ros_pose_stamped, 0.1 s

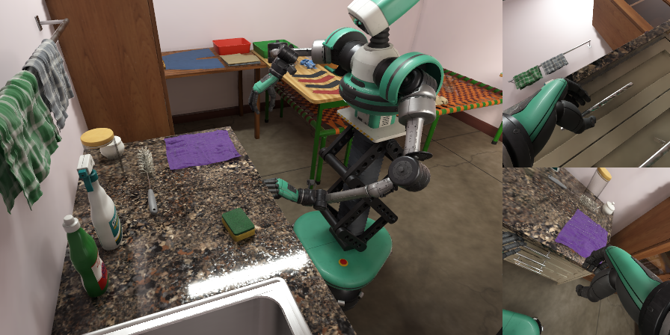R 433 -100 287, -5 3 -100, 100 -8 -5, 38, tips 15 20 124, 21 73 125, 4 74 126, -13 73 122, -27 76 109. L 517 111 44, 81 -37 -46, -41 19 -89, 32, tips 15 -23 124, 21 -70 125, 4 -71 126, -13 -71 121, -28 -73 109. Base. Camera 850 1004 826, -26 -78 -57, -95 32 -1
right_pose: {position: {x: 0.4327, y: -0.0996, z: 0.2871}, orientation: {x: -0.735, y: -0.677, z: 0.008, w: 0.027}}
right_gripper: {position: 0.0381}
right_thumb: {thumb_x: 0.0150, thumb_y: 0.0204, thumb_z: 0.1244}
right_index: {index_x: 0.0213, index_y: 0.0732, index_z: 0.1254}
right_middle: {middle_x: 0.0044, middle_y: 0.0737, middle_z: 0.1255}
right_ring: {ring_x: -0.0126, ring_y: 0.0734, ring_z: 0.1219}
right_little: {little_x: -0.0273, little_y: 0.0760, little_z: 0.1094}
left_pose: {position: {x: 0.5165, y: 0.1110, z: 0.0442}, orientation: {x: -0.461, y: 0.719, z: -0.438, w: 0.282}}
left_gripper: {position: 0.0320}
left_thumb: {thumb_x: 0.0152, thumb_y: -0.0233, thumb_z: 0.1242}
left_index: {index_x: 0.0212, index_y: -0.0701, index_z: 0.1253}
left_middle: {middle_x: 0.0040, middle_y: -0.0706, middle_z: 0.1258}
left_ring: {ring_x: -0.0129, ring_y: -0.0714, ring_z: 0.1213}
left_little: {little_x: -0.0276, little_y: -0.0734, little_z: 0.1095}
base: {forward: 0.0000, left: 0.0000, turn_left: 0.000}

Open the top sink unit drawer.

right_pose: {position: {x: 0.4328, y: -0.0996, z: 0.2871}, orientation: {x: -0.735, y: -0.677, z: 0.008, w: 0.027}}
right_gripper: {position: 0.0378}
right_thumb: {thumb_x: 0.0151, thumb_y: 0.0201, thumb_z: 0.1245}
right_index: {index_x: 0.0213, index_y: 0.0733, index_z: 0.1253}
right_ring: {ring_x: -0.0126, ring_y: 0.0735, ring_z: 0.1219}
right_little: {little_x: -0.0272, little_y: 0.0762, little_z: 0.1094}
left_pose: {position: {x: 0.5209, y: 0.1095, z: 0.0418}, orientation: {x: -0.458, y: 0.721, z: -0.439, w: 0.280}}
left_gripper: {position: 0.0323}
left_thumb: {thumb_x: 0.0154, thumb_y: -0.0237, thumb_z: 0.1243}
left_index: {index_x: 0.0212, index_y: -0.0704, index_z: 0.1257}
left_little: {little_x: -0.0275, little_y: -0.0734, little_z: 0.1095}
base: {forward: -0.0001, left: 0.0001, turn_left: 0.000}
